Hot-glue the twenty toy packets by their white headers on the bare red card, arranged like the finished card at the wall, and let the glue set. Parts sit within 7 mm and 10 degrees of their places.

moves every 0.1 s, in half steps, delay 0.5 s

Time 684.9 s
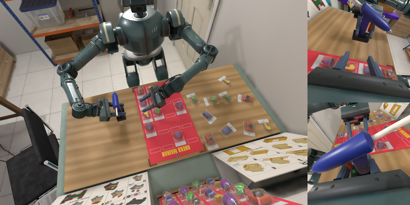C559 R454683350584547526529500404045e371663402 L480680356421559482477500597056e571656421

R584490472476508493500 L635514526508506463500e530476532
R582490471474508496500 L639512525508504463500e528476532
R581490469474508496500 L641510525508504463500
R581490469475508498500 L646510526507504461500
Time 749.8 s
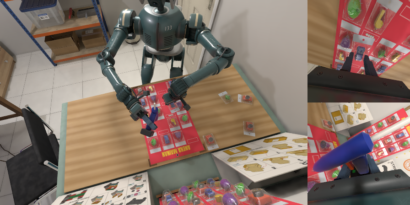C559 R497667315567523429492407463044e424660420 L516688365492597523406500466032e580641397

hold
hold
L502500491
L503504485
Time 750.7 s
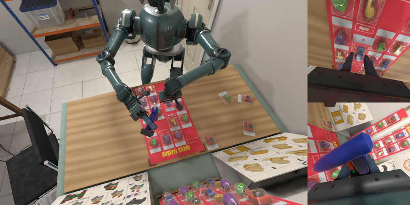C559 R497667315567523429492407463044e424660420 L513688366494597524403500477032e577641396

L500532500
L500518500
hold
hold
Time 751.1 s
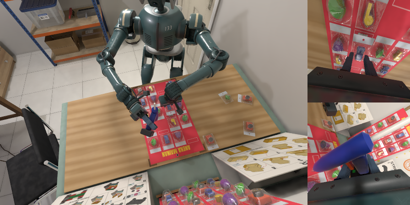C559 R497667315567523429492407463044e424660420 L513693363495597524403501476032e575644395

L500504500500500500515
hold
hold
hold
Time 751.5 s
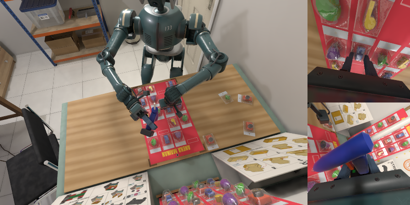C559 R497667315567523429492407463044e424660420 L513700363495597524403500476032e575647395

hold
hold
R500500500502500501500 L500492500
R500500500505500505500 L500478500
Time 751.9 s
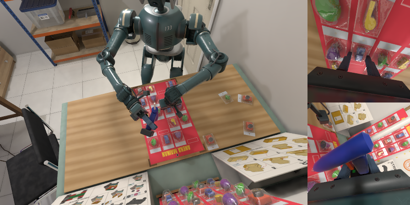C559 R497667315567523429492407463044e424660420 L513700362495597523403500476046e575647395

R499502502513504511500 L500456500
R496508507523506519500 L502442500
R490510517533508527500 L518452496498502500500
R481512525540510532500e518418500 L537472491496504499511
R480510529540512532500 L572488481493508497500
R481508531535512529500 L600498473489512498500
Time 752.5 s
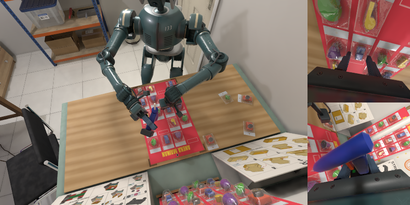C559 R497667315566525429494408462044e424659420 L513698362495597524403500476047e575646395

R489506523527510520500 L622502468487516499500
R499504513517510512500 L630500466485516497500e577494531
R507502503508512506500 L631500463485516497500
R511500493500512500500 L629500462485516497500
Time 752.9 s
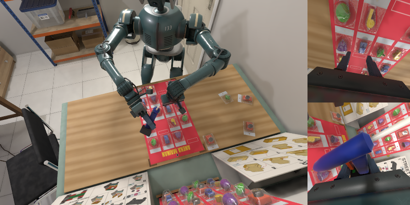C559 R494669318555552434507419442044e426644420 L517689362495597522403500478053e578642396

R516498482493510496500 L626500460485516499500
R524498472486512491500 L626500460485516499500
R529494458474512485500 L625500463484516500500
R531492448462512480500 L621500464484516500500
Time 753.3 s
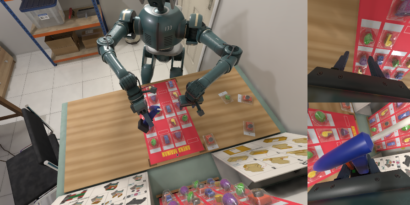C559 R491671323540572443513434426044e432636420 L542688355498599513401500488058e594641402

R525496449459512481500 L613500466485516499500
R521502458461512482500 L603500468487514499500
R516512470468508485500 L598500469487514499500
R512526481477504489500 L598500469486514501500
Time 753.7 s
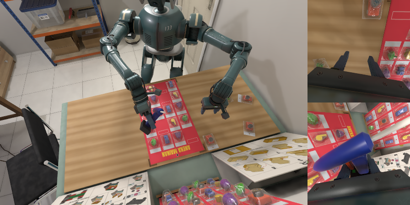C559 R495671319536568437504431428044e437635419 L569688346500600503400500500058e606643409

R507536488484502493500 L594500470486514501500
R503536493491502496500 L586500472488512501500
R497528497 L569500478490510500500
R498514499 L542498486494506501500
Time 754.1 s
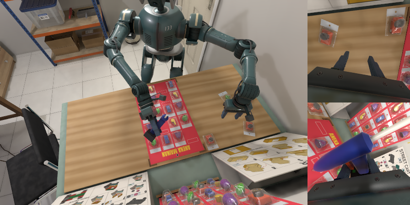C559 R501670309537543418488414450044e441638418 L594688339499600492401500511058e613644415

L519498494496504501500
L505500497
hold
L500500500
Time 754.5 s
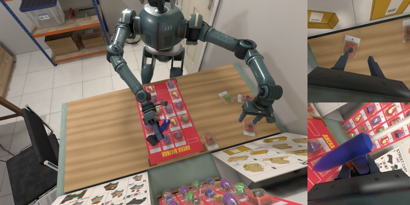C559 R503677306538530412483409462044e441648417 L614688332497598483402500521058e614646415

hold
hold
R500502500500502498490 L498502500
R500504498 L496510501
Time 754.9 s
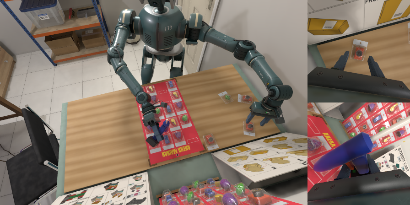C559 R503679306538529412482409462044e441650417 L620688330495598480403500525058e614646415

R498504499500500500490 L496526501
R498500499500498500490 L500538502e505508505
R489498496500500500490 L500542502
R478498495500500500490 L500540500500498500491
R476496495 L500528500
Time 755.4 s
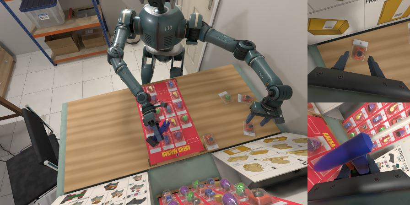C559 R503679306537529412482409462043e441650416 L620688330495598480403500525058e614646415

R481500496 L500514500500500500500
hold
hold
R500498500
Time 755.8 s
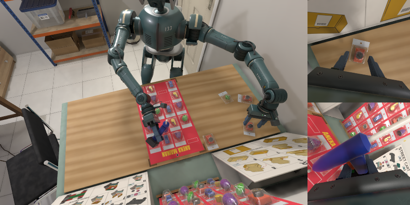C559 R502680305538529412482409462038e441651417 L620696330495598480403500525058e615648415

hold
hold
R500488500500500500508 L500500502500500500497
R500476502
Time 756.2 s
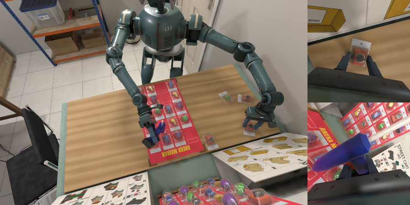C559 R498680304538529412482409462038e439650417 L619700330495598480403500524049e615649415

R500458502500500500508 L500500500500500500497
R500448502
R500456502500500500508 L500500500500500500497
R502474501
R502488500500500500508
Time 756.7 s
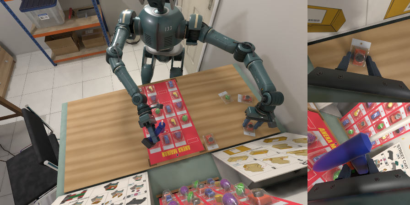C559 R498678304538529412482409462040e440649417 L619700330495598480403500524046e615649415

L500500500500500500497
hold
R498500500 L500498500
R494500501 L500490500
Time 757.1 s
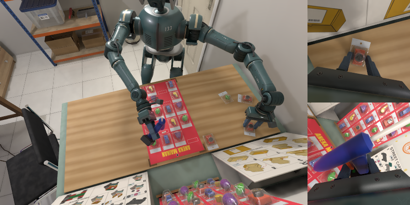C559 R498669305538529412482409462043e440642418 L620700330495598480403500524042e615649415

R488500501500502500500 L500478500
R469498501500504500500 L498458500
R449498502500508500500 L496444501500500500497
R431498504500510500500 L485452499500498500500
R421498504500510500500 L469472501500496500500
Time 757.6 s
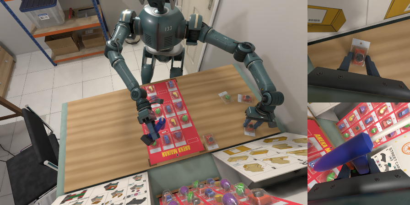C559 R498669304538529412482409462044e441640418 L620700330495598480403500524040e615649415

R415498505500512500500 L441488503500494500500
R413500506500512502500 L417496507500492500500
R413498506500512500500 L399500507500488500500
R415498505500512500500 L391500507500486502500
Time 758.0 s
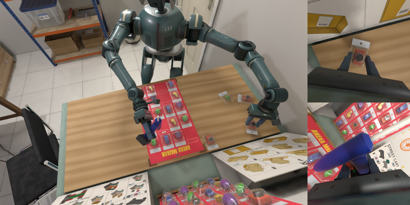C559 R492668304535529411481409463044e435641418 L619692330495598480403500524040e614646415

R430500506500510500500 L389500507500488502500
R444500505500508500500e470498513 L387500508500488500500
R466500502500506500500e483498508 L387500510500488500500
R482498502e491500504 L387500510500486502500
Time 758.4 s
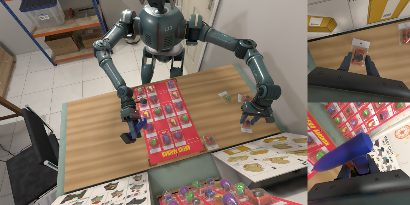C559 R474669306527529408478409465044e423642422 L608688331497598480402501520039e615645416

R496500501e499496502 L389502509500486502500
L389500507500488500500
L387500510500488500500
L387500510500486502500
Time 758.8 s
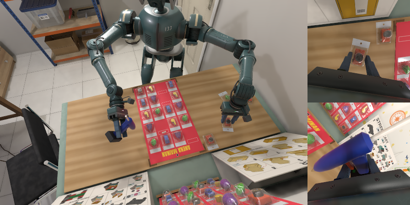C559 R458669307520529406475409467044e414643425 L584688333499598479401501510039e612644413

L389500509500486502500
L389500509500488500500
L387500510500488500500e420486473
L387500510500488500500
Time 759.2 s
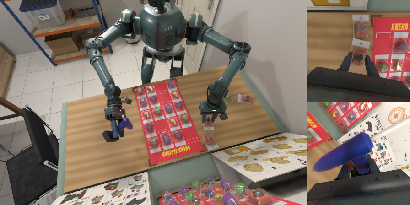C559 R456669307518529406475409467044e413642426 L559688335501598479400501500039e603642407

L392500511500488500500
L396502510500488500500
L414500508498490500500
L436500507498492500500
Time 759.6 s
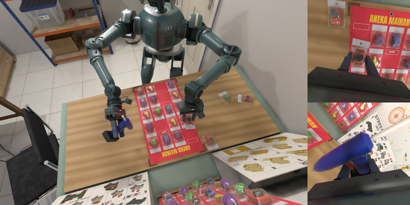C559 R456668307518529406475409467044e413642426 L535688337502598479400500490039e588641399

L464500504
L484500502
hold
hold
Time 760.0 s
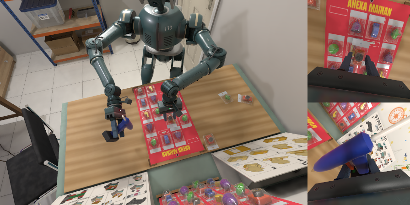C559 R456668307518529406475409467044e413642426 L511688339504598480402500481039e568639395

L500500500
L500500500500498500500
hold
L500498500500500500500
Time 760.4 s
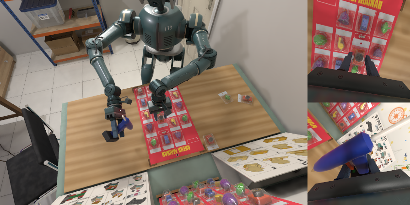C559 R456668307518529406475409467044e413642426 L502688340505598479403500477039e560639395

hold
hold
L503500493
L503504485
L503516477
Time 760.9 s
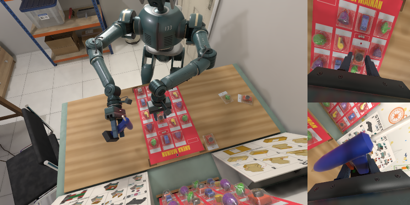C559 R456668307518529406475409467044e413642426 L502688340505598479403500477039e560639395

L504528474
L502536483
L503542495
L502538500
L500530500
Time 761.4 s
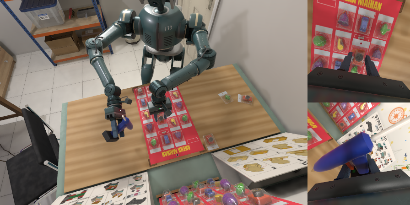C559 R456668307518529406475409467044e413642426 L502688338505598479403500477039e559640395

L498516500
hold
hold
L500508502500500500515
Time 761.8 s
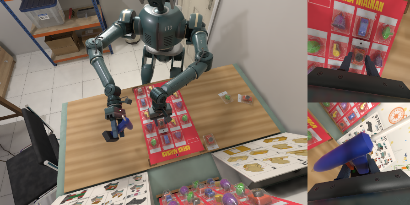C559 R456668307518529406475409467044e413642426 L503696335505598480403500477039e557644394

hold
hold
L500502500
hold
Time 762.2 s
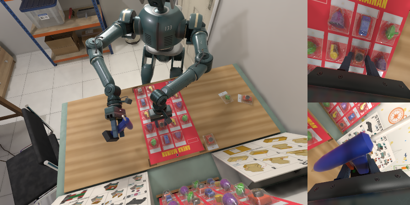C559 R456668307518529406475409467044e413642426 L503699334505598479403500477039e557645394

hold
L500492500
L500480500
L500456500
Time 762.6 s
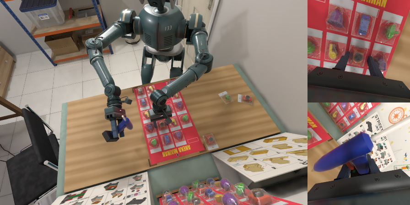C559 R456668307518529406475409467044e413642426 L503700334505598479403500477054e557646394

L504442499
L517452494498500500500
L536474486494500499504
L568490474489500496500
L596496463482500494500
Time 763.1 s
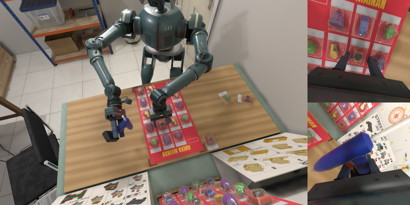C559 R456669307518529406475409467044e413642426 L503697334505598479403500477054e557645394

L615498457478500495500
L623500457478502495500
L627500456478502493500
L627498456476500493500
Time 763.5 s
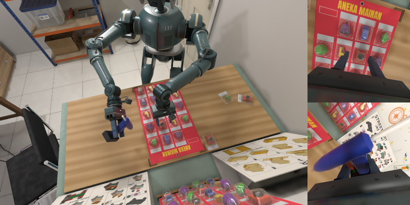C559 R456668307519529406475409467044e413642426 L508689332505597476403500477058e560640395

L623498457476500495500
L614498461480500494500e564504528
L592498470485500495500e546502522
L565496479487500497500
